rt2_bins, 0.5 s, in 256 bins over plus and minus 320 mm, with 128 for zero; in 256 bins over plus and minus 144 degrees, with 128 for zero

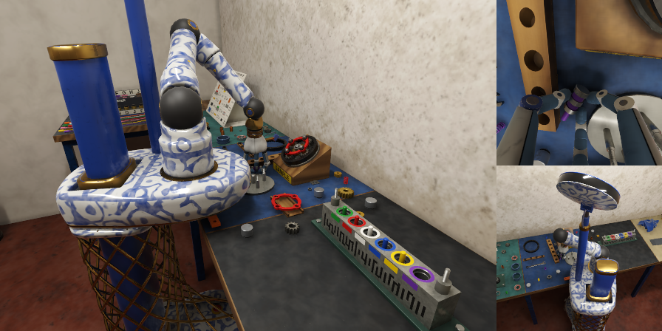R 259 304 17, 2 14 -99, -9 -99 -14, 25, tips 0 -23 147, 15 12 145, -15 12 144. Base. Camera 219 -753 509, 1 91 -41, 100 -2 -4

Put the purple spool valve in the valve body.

0 130 126 162 128 128 129 237 128 128 128 128 128 128 128 128 128 128 128 128
